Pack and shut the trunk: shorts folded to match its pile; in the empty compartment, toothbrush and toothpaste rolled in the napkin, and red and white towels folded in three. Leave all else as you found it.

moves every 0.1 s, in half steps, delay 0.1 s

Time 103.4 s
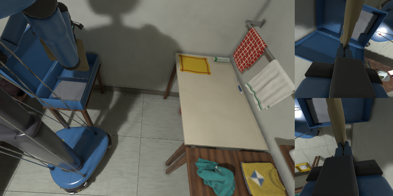C554 R388664483498598521492479597009e414637401 L343664479498598521508521403008e325636395

hold
hold
hold
hold
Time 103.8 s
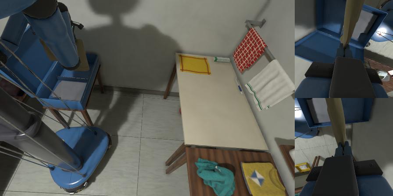C554 R388664483498598521492479597009e414637401 L343664479498598521508521403008e325636395

hold
R493496481502500499500 L492496484503502501500
R484492463506502499500 L484492468505502502500
R480490456509504500500 L480490461507502501500
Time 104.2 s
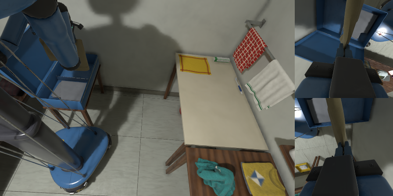C554 R387664481498598521492479597009e414637399 L342663478498598522507522403008e325636393

R480488456507502501500 L480490461507502501500
R481490458506502499500 L479492462507502501500
R482492460506502499500 L480492465507502501500
R482492460506502499500 L481492467505502502500
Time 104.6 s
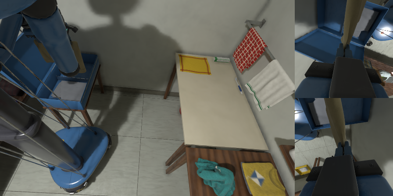C554 R382661471499596528495472596009e415640389 L337661468498596528505528404008e321640381

R482492460504504500500 L480492465506502504500
R482492460504504500500 L479492463506502504500
R481490458507502501500 L481490462507504501500
R481490458509502500500 L481490462507504501500
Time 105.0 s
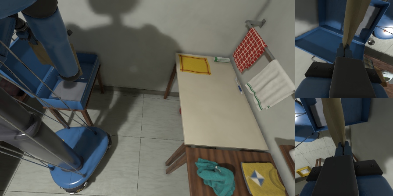C554 R378660462499595532498468595009e417641382 L333660461497595532503533406008e318642371

R482492460506502499500 L479492463505502502500
R482492460506502499500 L480492465505502502500
R482492460507502501500 L481492467507502501500
R482490460507504501500 L480492465508502503500
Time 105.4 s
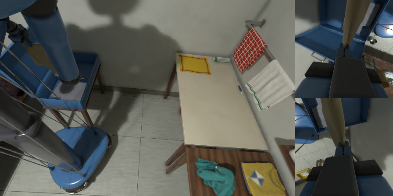C554 R374658453500593538499462593009e420642377 L329658453497593537500537407008e316642361

R482490460506504499500 L481490462506502504500
R482490460506502499500 L481490462505502502500
R482492460506502499500 L480492465507502501500
R482492460507502501500 L480492465507502501500
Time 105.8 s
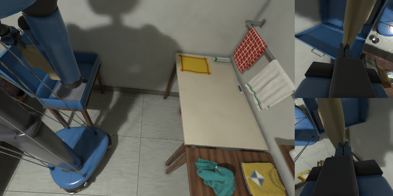C554 R370656445501591542501458591009e422642374 L325656445496591541499541409008e315641352

R483492462507502501500 L481492467507502501500
R491494478 L490494480
L496498493501500502500
R501500502
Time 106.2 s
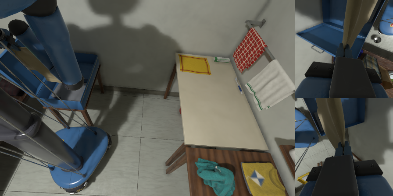C554 R367655437501589546503454589009e424642372 L321655439497589546497546411008e314640342

R501500502
hold
L500500500
R501506497e500508500 L499504498e500508500
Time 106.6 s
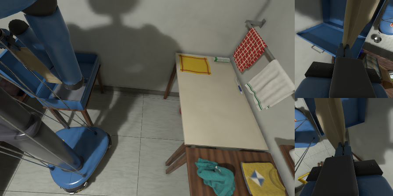C554 R367655438501589545503455589009e424642372 L321655439496589545497545411008e314640342

R501514497e500516500 L499514498e500516500
R500522500e498524501 L500522500e500524500
R501530502e498532501 L500530500e500532500
R501538502e500538500 L500538500e500538500
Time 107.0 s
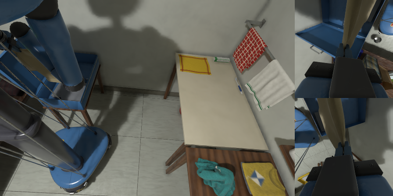C554 R367659437501589545503455589009e424647372 L321659439496589546497545411008e314645342

R502544499e502540499 L500544500e501540497
R502550499e505540497 L500550500e499538494
R499544498e504540498 L499544498e500538496
R499538498e500540500 L499538498e500540500
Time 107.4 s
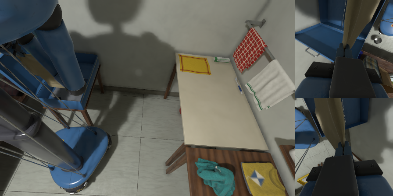C554 R367670437501589545503455589009e425656372 L321670439496589545497545411008e313654341

R502536499e498540501 L500538500e500540500
R502538499e500540500 L500538500e500540500
R500540500e500540500 L500538500e500540500
R500538500e498540501 L499538498e500540500
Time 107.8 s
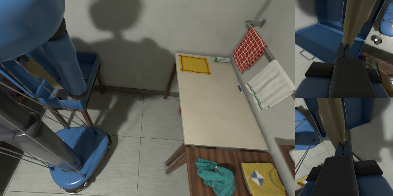C554 R367678437501589545503455589009e425663372 L321678439496589546497545411008e313660341

R500538500e498540501 L499538498e500540500
R502536499e498540501 L500538500e500540500
R502538499e500540500 L500540500e500540500
R500538500e500540500 L500538500e500540500
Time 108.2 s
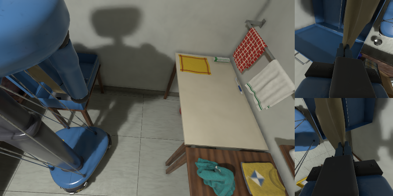C554 R367688437501589545503455589009e425674372 L321688439496589546497545411008e313672341

R500540500e500540500 L500540500e501540497
R500538500e500540500 L498538501e500540500
R502536499e498540501 L499536498e500540500
R502538499e500540500 L499538498e500540500
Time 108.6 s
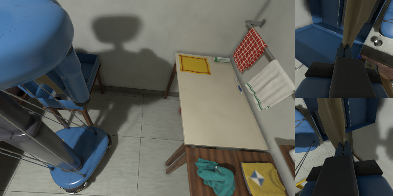C554 R367697437501589545503455589009e425683372 L321697439496589546497545411008e313681341

R500540500e500540500 L500540500e499540498
R500538500e498540501 L500538500e500540500
R502540499e500540500 L500540500e500540500
R502538499e500540500 L500540500e500540500
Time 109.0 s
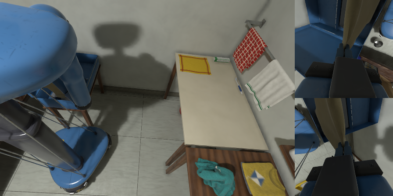C554 R367706437501589545503455589009e425692372 L321706439496589546497545411008e313690341

R500536500e498540501 L499538498e500540500
R500538500e498540501 L499536498e500540500
R500540500e500540500 L498538501e500540500
R502540499e500540500 L498540501e500540500
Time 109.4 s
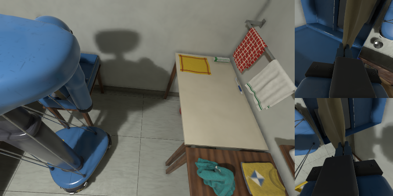C554 R367715437501589545503455589009e425701372 L321715439496589546497545411008e313699341

R502538499e500540500 L500540500e500540500
R502536499e498540501 L500536500e500540500
R500530500e495540503 L499530498e502540504
R500522500e493536504 L499522498e501536506
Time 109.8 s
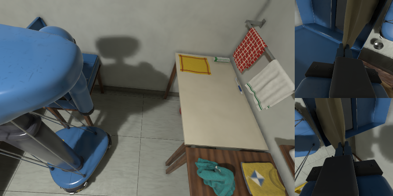C554 R367724437501589545503455589009e425710372 L321723439496589546497545411008e314708342

R502514499e496522502 L500514500e500522504
hold
hold
hold
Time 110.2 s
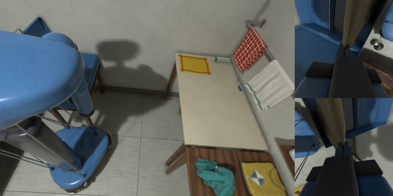C554 R367726437501589545503455589009e424713372 L321726439496589546497545411008e314711342

hold
R500500500
hold
hold
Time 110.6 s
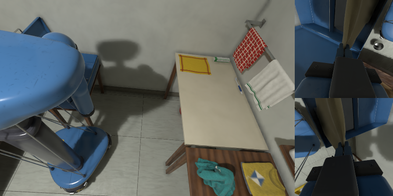C554 R367726437501589545503455589009e424713372 L321726439496589545497545411008e314711342

hold
hold
hold
hold
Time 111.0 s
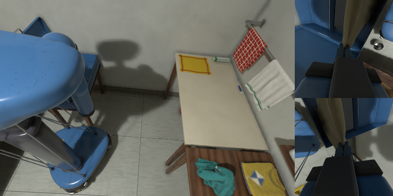C554 R367726437501589545503455589009e424713372 L321726439496589545497545411008e314711342

hold
hold
hold
hold
